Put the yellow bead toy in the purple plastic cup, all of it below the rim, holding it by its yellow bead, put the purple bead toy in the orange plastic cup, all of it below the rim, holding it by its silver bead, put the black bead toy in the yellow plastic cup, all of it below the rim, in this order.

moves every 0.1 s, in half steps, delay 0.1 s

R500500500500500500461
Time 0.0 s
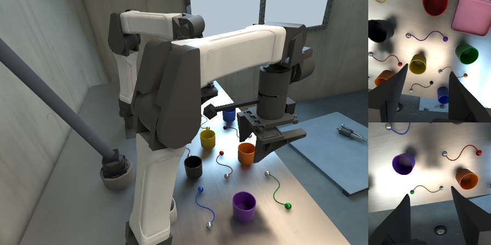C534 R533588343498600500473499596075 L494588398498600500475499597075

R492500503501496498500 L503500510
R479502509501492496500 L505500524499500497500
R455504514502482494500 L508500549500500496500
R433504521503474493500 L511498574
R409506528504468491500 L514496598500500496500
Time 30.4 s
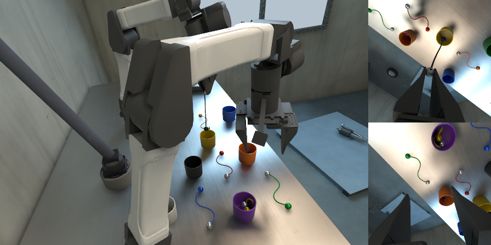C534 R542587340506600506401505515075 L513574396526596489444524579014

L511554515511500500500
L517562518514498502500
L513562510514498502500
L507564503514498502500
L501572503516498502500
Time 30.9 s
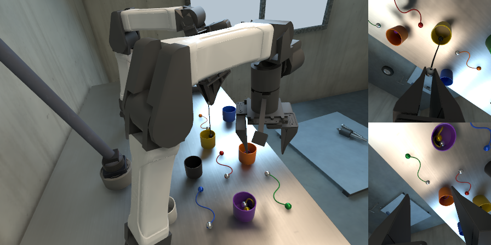C534 R542587340506600506401505515075 L516586399526596498443517580014

L497578503518498503500
L497580503523496503500
L497578501523496503500
L494574498521496502500
L490570494519498501500
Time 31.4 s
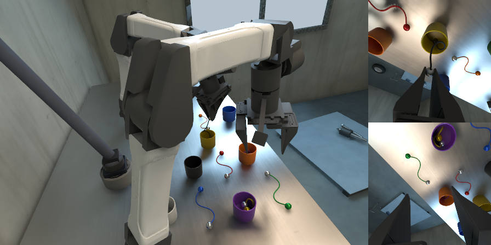C534 R542587340506600506401505515075 L515602399525596513441505580014

L485562490514498502500
L484554487510498502500
L483550489
L482546491
L484540491
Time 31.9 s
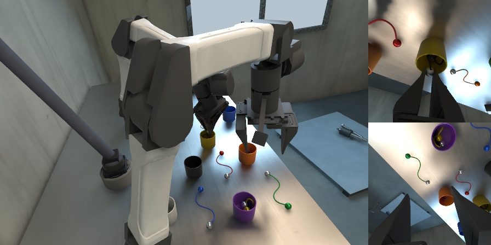C534 R542587340506600506401505515075 L512612396525595519440500580014

L488532493
L493524497
L496518500
hold
hold
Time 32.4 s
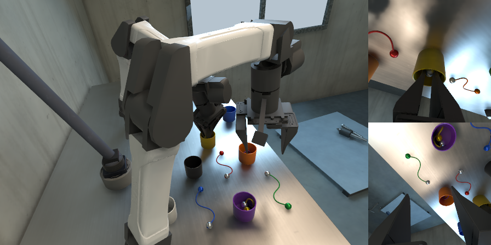C534 R542587340506600506401505515075 L510616395525595519440500580014

hold
L497510503504500500510
L497510503504500500508
hold
L499508502502498501500
